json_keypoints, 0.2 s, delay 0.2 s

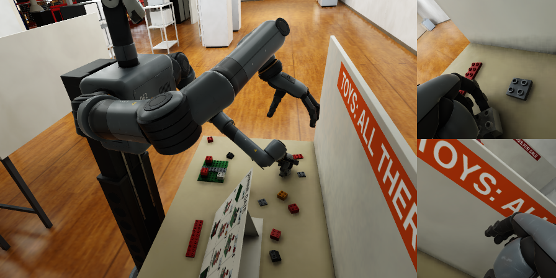R 537 50 1238, 0 0 -100, 100 0 0, 96, tips 17 -13 122, 29 106 123, 6 107 125, -18 107 121. L 513 355 766, 0 -1 -100, -22 -98 1, 17, tips 17 -22 107, 26 -67 109, 6 -44 75, -13 -40 66. Base. Camera 590 -631 1606, -36 76 -55, 92 37 -9
{"right": {"points": [537.0, 50.5, 1358.0, 478.9, 50.5, 1238.0, 594.9, 50.4, 1238.0], "thumb": [16.8, -12.7, 121.9], "index": [29.1, 106.0, 123.5], "middle": [5.6, 107.0, 124.6], "ring": [-18.0, 106.8, 121.1]}, "left": {"points": [512.5, 356.1, 886.5, 508.7, 337.2, 766.6, 516.9, 373.6, 766.4], "thumb": [17.0, -21.9, 107.5], "index": [25.8, -67.1, 109.4], "middle": [5.6, -44.2, 74.7], "ring": [-13.1, -40.5, 66.5]}, "base": [0.0, 0.0, 0.000]}

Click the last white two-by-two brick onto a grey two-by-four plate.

{"right": {"points": [536.9, 50.6, 1358.0, 478.9, 50.6, 1238.0, 594.9, 50.5, 1238.0]}, "left": {"points": [511.6, 356.0, 898.4, 509.6, 345.6, 778.4, 514.0, 365.1, 778.3], "thumb": [19.0, -38.6, 102.2], "index": [24.7, -51.7, 101.3], "middle": [5.6, -44.2, 69.9], "ring": [-13.2, -40.5, 61.7]}}
